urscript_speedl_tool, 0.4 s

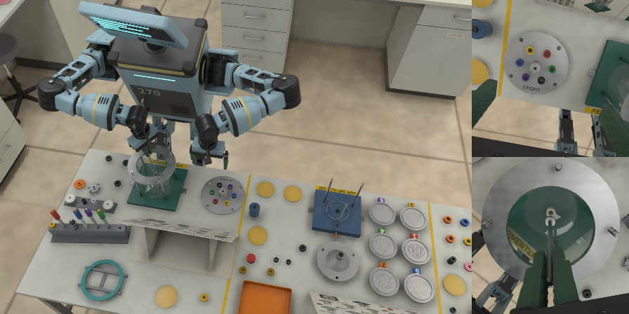R -353 1277 953, 1 100 0, -66 1 -75, 7. L -97 1223 861, 0 100 0, -98 0 19, 110. Base. Camera 1539, 0 81 59, 100 0 0

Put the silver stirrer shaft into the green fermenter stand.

speedl(in_tool([0.001, 0.001, 0.024, 0.00, 0.00, 0.00]), a=5) # right
rq_move(255) # right
speedl(in_tool([0.000, 0.000, 0.000, 0.00, 0.00, 0.00]), a=5) # left
rq_move(0) # left
set_base([0.000, 0.000, 0.000])
